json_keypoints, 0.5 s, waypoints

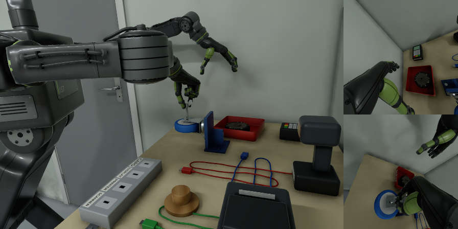R 478 90 160, 1 1 -100, 83 56 1, 4, tips 15 33 124, 16 59 126, 7 45 62, -10 43 56, -22 42 51. L 628 182 260, 0 -1 -100, -100 10 0, 96, tips 15 19 119, 21 -113 120, 4 -113 122, -13 -114 118, -28 -111 98. Base. Camera 375 -684 351, 6 96 -28, 99 -8 -8
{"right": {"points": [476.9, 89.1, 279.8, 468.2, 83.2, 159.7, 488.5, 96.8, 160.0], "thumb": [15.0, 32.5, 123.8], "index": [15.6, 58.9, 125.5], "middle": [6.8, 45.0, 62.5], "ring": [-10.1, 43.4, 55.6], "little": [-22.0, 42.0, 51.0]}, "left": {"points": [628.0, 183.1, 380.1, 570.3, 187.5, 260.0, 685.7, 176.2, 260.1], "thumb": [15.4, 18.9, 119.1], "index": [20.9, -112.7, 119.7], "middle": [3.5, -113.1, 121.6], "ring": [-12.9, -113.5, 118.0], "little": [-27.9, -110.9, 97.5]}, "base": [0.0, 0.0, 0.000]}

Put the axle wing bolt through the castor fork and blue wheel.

{"right": {"points": [477.2, 89.2, 242.9, 470.3, 84.6, 122.7, 486.9, 95.7, 123.0], "thumb": [16.1, 45.7, 119.7], "index": [17.7, 45.5, 120.6], "middle": [6.8, 45.0, 62.3], "ring": [-10.2, 43.7, 55.4], "little": [-21.6, 42.0, 51.0]}, "left": {"points": [628.0, 183.1, 380.0, 570.4, 187.5, 259.9, 685.8, 176.2, 260.1], "thumb": [15.2, 19.0, 119.0], "middle": [3.6, -113.0, 121.5], "ring": [-12.8, -113.7, 117.9], "little": [-27.7, -110.4, 97.4]}, "base": [0.0, 0.1, 0.000]}
